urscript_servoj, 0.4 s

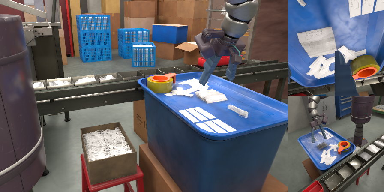R joints 37 32 7 1 28 28 -99, 622 -407 793, 31 34 -89, -69 73 4, 108. Torso joints 223. Camera -233 -494 1056, 86 34 -37, 37 -93 1
servoj([0.6463, 0.5581, 0.1275, 0.0239, 0.4960, 0.4908, -1.7215])
rq_move(17)
set_torso([0.223])

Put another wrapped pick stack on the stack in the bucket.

servoj([0.6288, 0.5882, 0.1017, 0.0065, 0.5015, 0.4793, -1.6748])
